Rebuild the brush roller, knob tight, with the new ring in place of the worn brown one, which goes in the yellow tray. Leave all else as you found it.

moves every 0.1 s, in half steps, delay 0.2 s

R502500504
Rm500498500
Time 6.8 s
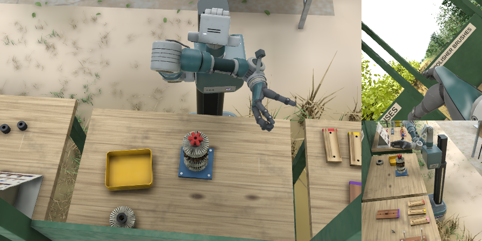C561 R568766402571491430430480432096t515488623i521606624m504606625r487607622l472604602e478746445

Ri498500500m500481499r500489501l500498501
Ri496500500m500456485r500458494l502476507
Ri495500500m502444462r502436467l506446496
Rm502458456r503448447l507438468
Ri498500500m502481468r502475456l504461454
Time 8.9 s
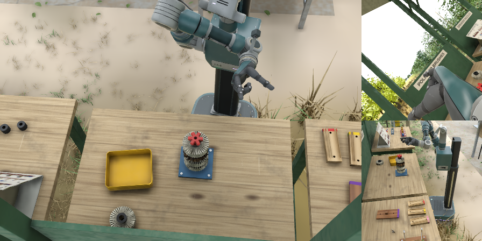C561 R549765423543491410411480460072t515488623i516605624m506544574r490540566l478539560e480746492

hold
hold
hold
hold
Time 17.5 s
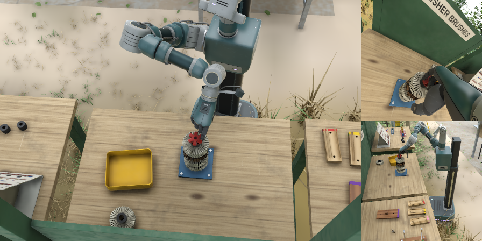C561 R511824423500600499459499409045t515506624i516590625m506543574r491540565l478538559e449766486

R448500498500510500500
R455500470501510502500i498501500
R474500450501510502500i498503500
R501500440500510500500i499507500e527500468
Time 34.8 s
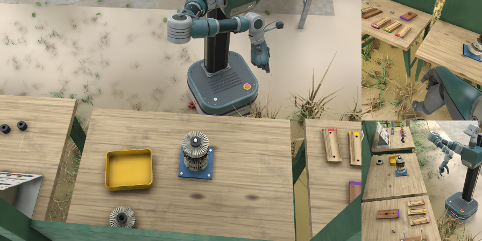C561 R583850515538591518490523403035t515512624i515581625m507543575r490540566l479539560e488784511

R513426490481534493500
R512426492481534493500
R510426493482534491500
R507426497482534491500e530452532
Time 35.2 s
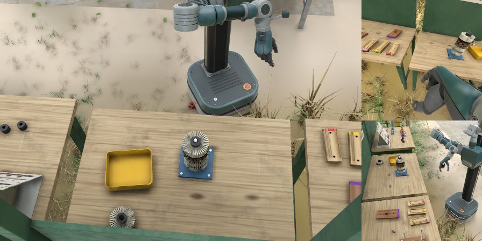C561 R586835511545589495468512406035t515512624i515581625m507543575r490540566l479539560e495773515

R504430498483532492500e529452535
R502444504487526495500
R500460504489518496500
R501480502495510498500
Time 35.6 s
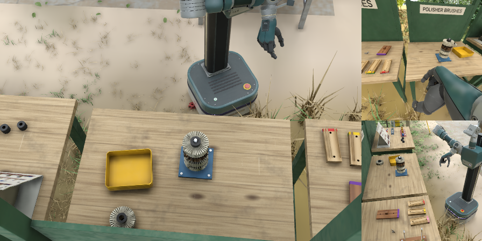C561 R588819509547584473447503415035t515512624i515581625m507543575r490540566l479539560e502763522

R501492502
hold
hold
hold
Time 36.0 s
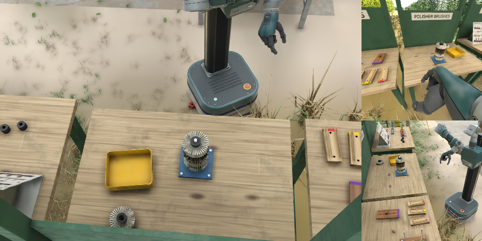C561 R587814509546582466439500420035t515512624i515581625m507543575r490540566l479539560e504760524

B502500498
B508499490
B516498480
B525496468
B533495458
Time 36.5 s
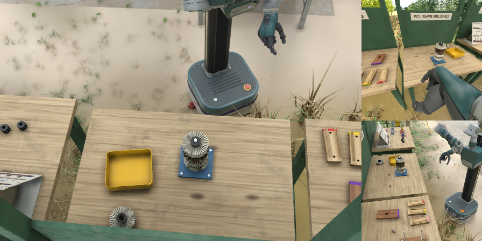C561 R586814507545582465438500421035t515512624i515581625m507543575r490540566l479539560e504760524

B540494448
B545493441
B550491434
B554490429
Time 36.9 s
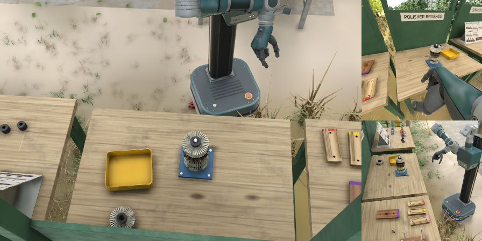C561 R578814491541582460430500428035t515512624i515581625m507543575r490540566l479539560e496760517

B557489425
B558489424
B558489423
B557490425
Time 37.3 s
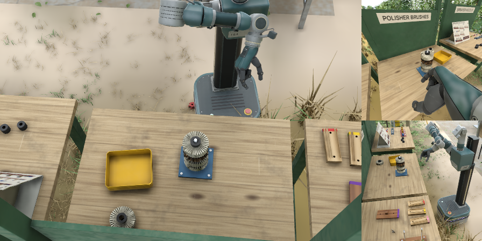C561 R554814463531582452416500446035t515512624i515581625m507543575r490540566l479539560e482760507

B555490428
B551491433
B546492438
B541493446
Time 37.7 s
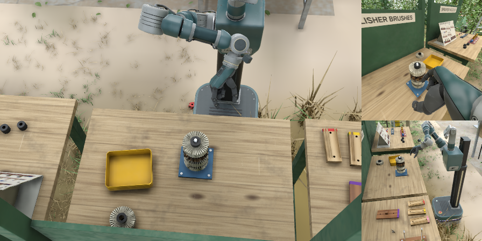C561 R526814441521582447407500464035t515512624i515581625m507543575r490540566l479539560e465760500

B534495455
B527496465
B518498476
B510499487
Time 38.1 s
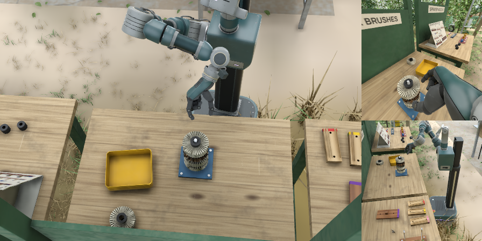C561 R504814430513582444402501479035t515512624i515581625m507543575r490540566l479539560e452760497

hold
hold
hold
hold
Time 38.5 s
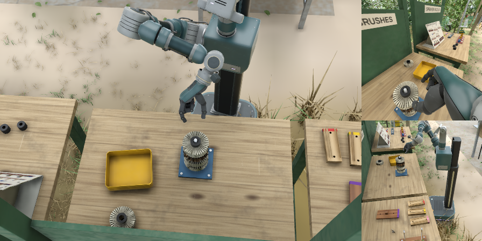C561 R499814428511582444402500482035t515512624i515581625m507543575r490540566l479539560e448760496

hold
R503476492500496500500
R503458479500492500500
R505482449501486502500
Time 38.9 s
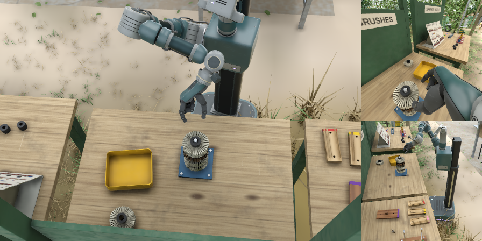C561 R499814428511582444402500482035t515512624i515581625m507543575r490540566l479539560e448760496

R506530427501482502500
R505570431503482501500
R503584454501484502500
R503572483501488502500e491528476
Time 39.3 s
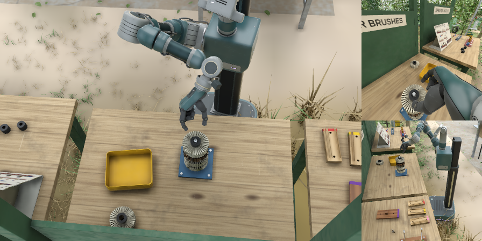C561 R500814417516583446404500472035t515512624i515581625m507543575r490540566l479539560e447763493

R504552498500492500500e494518487
R504536503
R503530501
R503516501
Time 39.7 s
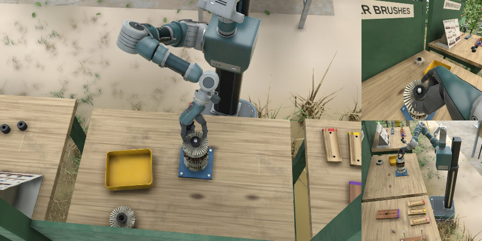C561 R500826413519583448406500465035t515512624i515581625m507543575r490540566l479539560e446768487

hold
Rt499500500
R503502501i499499501
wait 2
R503500501t499500500
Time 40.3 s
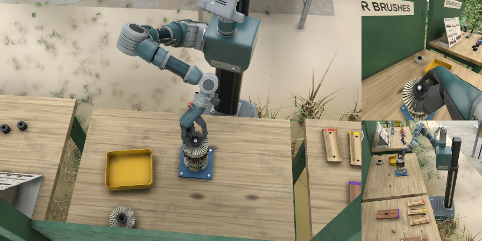C561 R500830413520583448406500465035t516512624i515582625m507543575r490540566l479539560e446770486

R502498499
Rt499500500
hold
hold
Ri500501499
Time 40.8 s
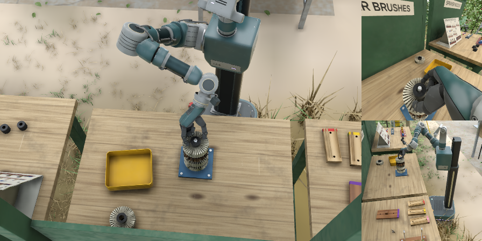C561 R500830413520583448406500465034t515512624i515581626m507543575r490540566l479539560e446770486

Rt501500500
R504500503
hold
R502498504
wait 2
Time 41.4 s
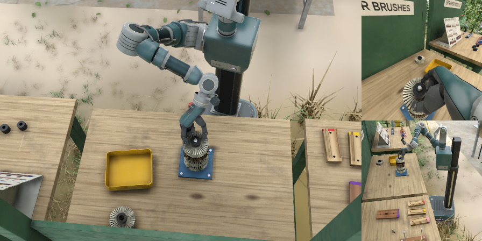C561 R500830413520583448406500465035t515512624i515582625m507543575r490540566l479539560e446770486

R504498500t500503500i500497500
Rt500508500i500491500
Rt500512500i500488500
Rt499511500i500488500
Rt500500499i501499500
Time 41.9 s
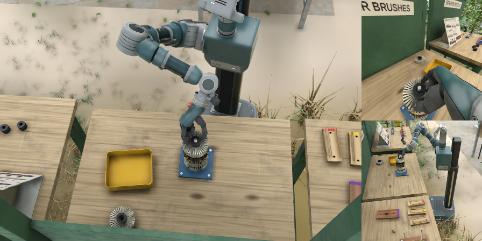C561 R500829413520583448406500465031t515515624i515578625m507543575r490540566l479539560e446770486

Rt500504499i501493499m500500498r500500498l500500498
Rt501513497i502486497m500500497r500500497
Rt501518496i502481495m500500497l501500497
Rm500500497r500500497l501501497
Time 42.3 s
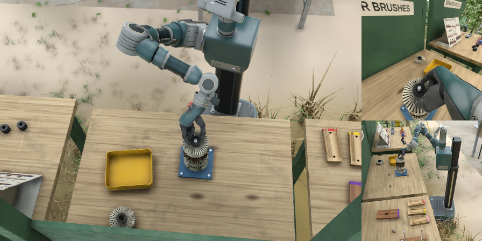C561 R500829413520583448406500465022t515521624i515573625m507543574r490540566l479539560e446770486

Rt502520495i503478494m500500497r500500497
Rm500500497r500500497l501500498
Rm500500497r500500497l500500498
Rm500500497l500500498
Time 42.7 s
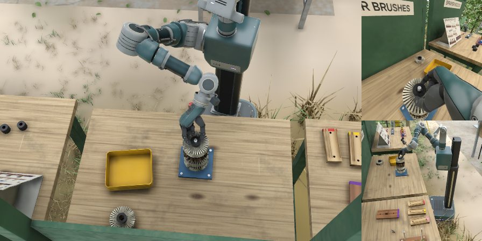C561 R500829413520583448406500465019t515523624i515572625m507543570r490540561l479540556e446770486

R504494500m500500497r500501497l500500498
R504470500
R503440501m500500497l500501498
R503414501
R504404500498496501500m500501498r499501499
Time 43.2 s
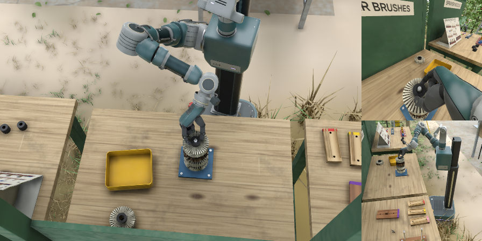C561 R500828413520583449406500465019t515523624i515572625m507543566r491541558l479540553e446769487

R513398500498490501500
R527402505500482500500e506474528
R560446510500478500500m500501499r500501499l500501499e519478507
R587498512500476500500e531488481
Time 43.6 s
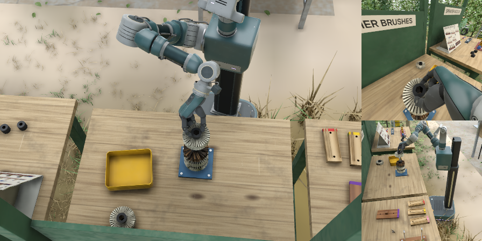C561 R501809413521583449408500462020t515523624i515571625m507544563r490542557l478541552e446764492

R598548512500476500500
R589572511500476500500
R579586514500476500500
R573590514500478500500
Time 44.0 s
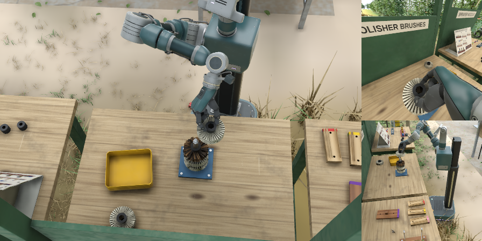C561 R516806415529584453415500447020t515523624i515571625m507545562r490542556l478542551e452761490

R570592514499478498500
R569596510499476498500e532530450
R566598509500476500500
R562598511500476500500
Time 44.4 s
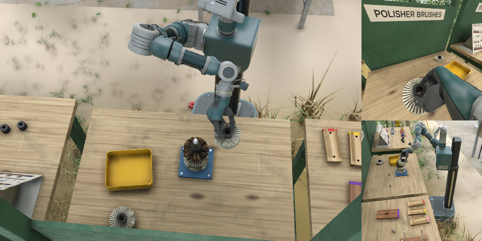C561 R531825417536583458424500435020t515523624i515571625m507545562r490542556l478542551e457766480

R560600510500476500500
R555602510500476500500
R551602509500476500500e535558448
R544598508500478500500e530558455
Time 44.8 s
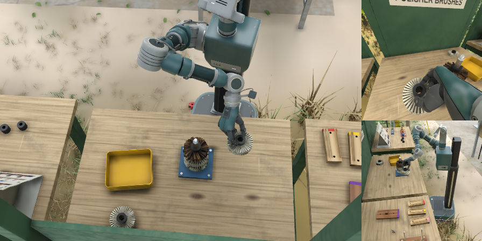C561 R543842419542583464435500424020t515523624i515571625m507545562r490542556l478542551e465774469

R529582506500484500500e521552466
R515564504500488500500e511544477
R506542504
R502530504
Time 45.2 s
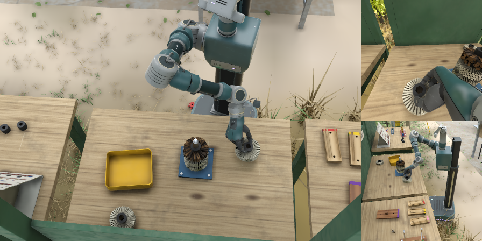C561 R553863421547583472448501415020t515523624i515571625m507545562r490542556l478542551e471786459

R501516502
hold
hold
Rt501515496i502484496r500501500
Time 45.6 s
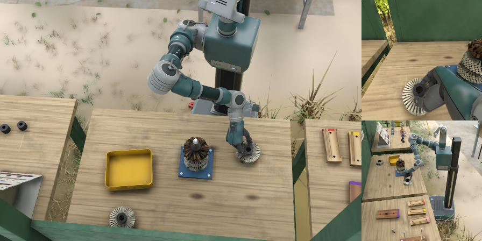C561 R554871421549583473451500413020t516523624i515571625m507545562r490542556l478542551e472791457

R502500499t500505499i500495499r500501500
Rt500499500i500501500r500499500
Rt500499500r500499500
R501498502t500498500i500502500
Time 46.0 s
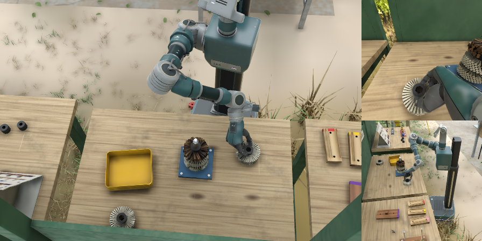C561 R554871421549583473451500413021t516522624i515572625m507545562r490543556l478542551e472791457

R501494502t500498500i500502500
R498470501498502501500t500494500i500506500m500499502r500500501l500499501
R491442500498506501500t499492500i500507500m500499506r500498503
R477414498500510500500m500500507r500499506l501498505
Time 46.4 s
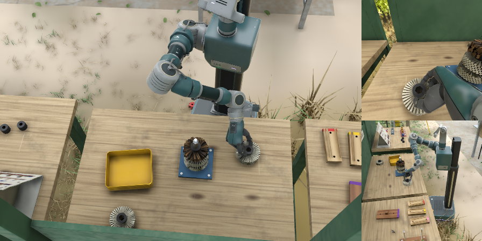C561 R554871421548583473451500413025t516520624i515574625m507545562r490542556l478542551e472790457

R463400495500512500500m500500506r500499504l501499504
R451396494500514500500t500499500m500500506r500500503l501499506e452434558
R444398493500514500500r500500502e450440563
R439400493499514498500m500499503r500500502l500499504e447450567
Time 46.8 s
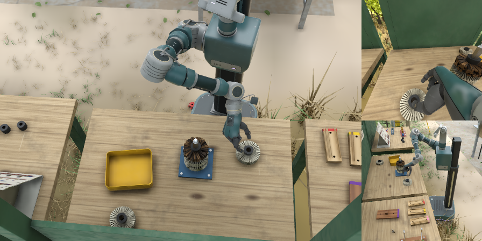C561 R548853420546583469445500417035t515512624i515581625m507544570r490541561l479540555e467781464

R436404490499516498500r500500502l500500502
R431408490500516500500r500500502l500500501
R429410489500514500500r500500502
R424416489498514501500m500500501r500500502
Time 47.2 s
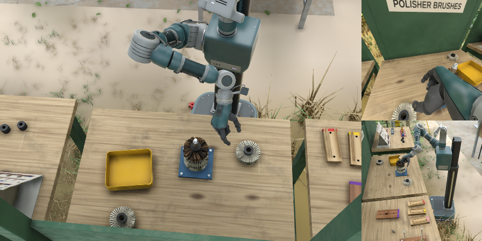C561 R534833418544583464436500423035t515512624i515581625m507543574r490540564l479539559e456770477

R418424490498516501500
R408444488500516500500
R403470486500514500500e449514551
R414522487500514500500
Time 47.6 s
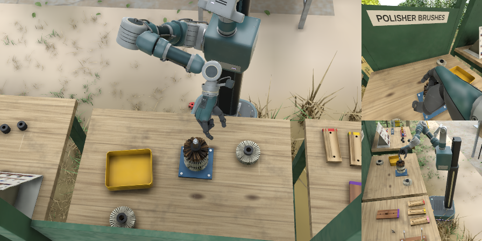C561 R518817415540582460429500430035t515512624i515581625m507543574r490540566l479539559e446767490

R437568492498516501500
R467598496501514502500
R487598500501512502500
R499578503500508500500e504522471
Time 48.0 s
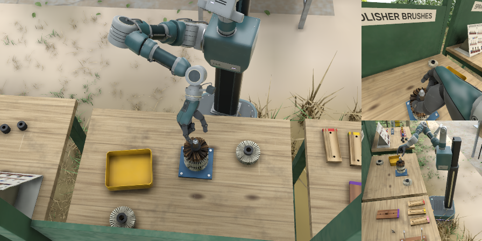C561 R501823413536582456422500438035t515512624i515581625m507543575r490540566l479539559e437771496

R502554504500506500500
R504536503
R504528503
R503516501
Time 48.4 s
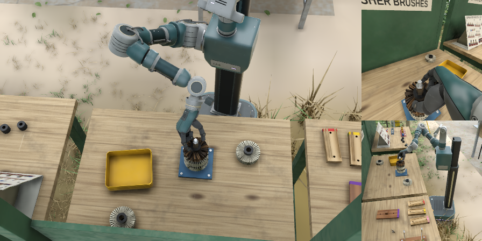C561 R500838413533582454419501442035t515512624i515581625m507543575r490540566l479539559e437776490

hold
R503500501
hold
Rt500503500i500497500
Rt500509500i500491500
Rt500512500i500488500
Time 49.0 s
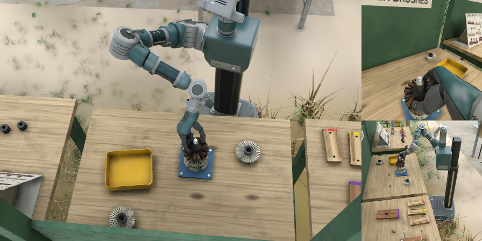C561 R500841413533583454418500442035t515512624i515581625m507543575r490540566l479539559e437778489

Rt500511500i500489500
Rt500499500i500499500
Rt500503499i501493498m500500498r500500498l500500499
Rt501512497i502485496m500500497r500500497l501500497
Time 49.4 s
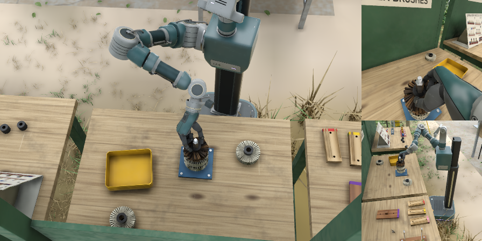C561 R500841413533583454418500442022t515521624i515574626m507543575r490540566l479539559e437778489

Rt502517496i503481495m500500497
R504498503t501515496m500500497r500500497
Rt502519496i503478495m500500497r500500497l500500498
Rt501518496m500500497l500500498
Rm500500497r500500497l500500498
Ri502478494m500500497r500500497l500501498
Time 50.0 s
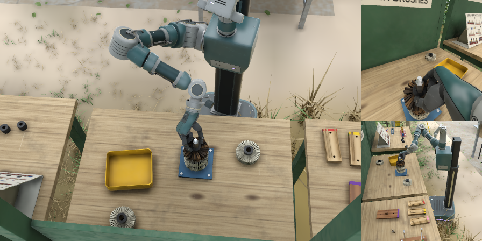C561 R500841413533583454418501442019t515524624i516572625m507543570r490540562l479539556e437778489

R503494501
R503470501t502518495m500500497r499501498l500501498
R503440501
R503416501498500501500
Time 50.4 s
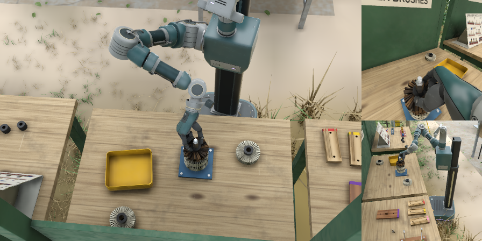C561 R500840412533583454419501442019t515524624i515572625m507543566r491540558l479540553e437778489

R503406501m500501498r500501499l500501498
R503402501e505466535
R500402500e509466533
R494398501500506500500i503479494m500501499r500501499
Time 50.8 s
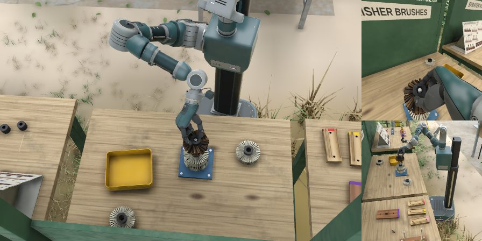C561 R500824413533583454419500442019t515524624i515572625m507544564r490541557l478541551e437773494

R482398500500512500500
R452420496500516500500
R421450493500516500500
R398494490500516500500
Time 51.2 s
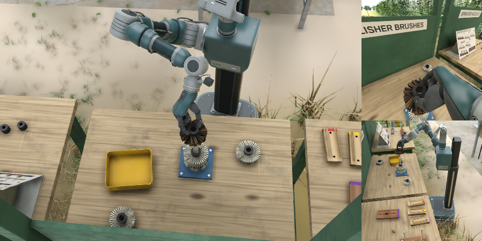C561 R497804412531583453416500446020t515523624i515571625m507545562r490542556l478542551e439766500

R395526492498516501500e459532530
R401552491498516501500e459538526
R409560494498516501500e464538521
R413570494501516502500
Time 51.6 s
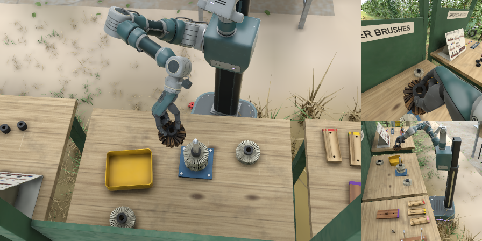C561 R476804410525582449410500456020t515523624i515571625m507545562r490542556l478542551e433770506

R414572496501518502500
R418576494500518500500
R420578495500516500500
R422582494500516500500
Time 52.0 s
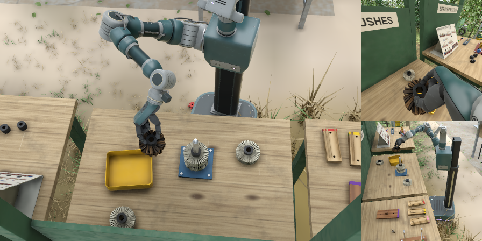C561 R460816408520583447406500465020t515523624i515571625m507545562r490542556l478542551e425778510

R427584494500516500500e481540502
R429588495501516502500e486536498
R435590497499516503500e487538495
R444592498498516501500e489540490
